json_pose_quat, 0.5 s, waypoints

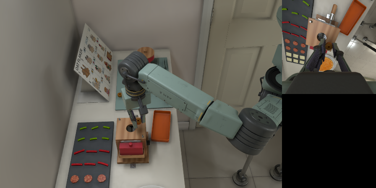R 727 -22 942, 0 0 -100, -99 -15 0, 20. Camera 781 599 1728, -8 -68 -73, -98 17 -5
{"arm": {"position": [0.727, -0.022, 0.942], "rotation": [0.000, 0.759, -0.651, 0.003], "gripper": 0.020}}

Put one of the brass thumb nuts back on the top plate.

{"arm": {"position": [0.721, 0.017, 0.924], "rotation": [0.002, 0.835, -0.551, 0.000], "gripper": 0.000}}
